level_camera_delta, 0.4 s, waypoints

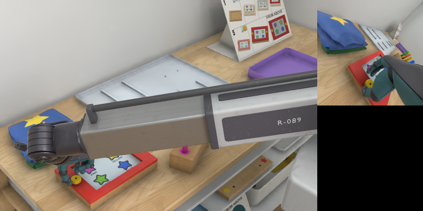R -204 790 815, 1 100 0, 41 -1 91, 37, tips 15 22 122, 24 73 123, 7 73 123, -8 31 76, -18 32 67. Base. Camera 842, 2 56 83, 100 -3 0

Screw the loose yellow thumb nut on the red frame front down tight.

R500498500500500500499t500501500i500500500m500500500r500501502l500500504 B500500500
